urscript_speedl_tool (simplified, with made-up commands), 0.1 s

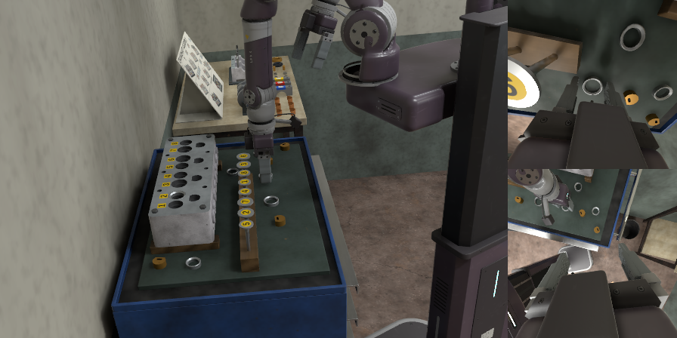R 107 466 1434, -36 92 -17, -44 0 90, 94. L -26 707 1256, -1 100 -1, -4 1 100, 50. Base. Camera 736, -4 48 87, 100 8 0

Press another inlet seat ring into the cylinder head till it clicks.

right: speedl(in_tool([0.000, 0.000, 0.000, 0.00, 0.00, 0.00]), a=5)
right: rq_move(0)
left: speedl(in_tool([0.000, 0.000, 0.000, 0.00, 0.00, 0.00]), a=5)
left: rq_move(120)
set_base([0.000, 0.000, 0.00])
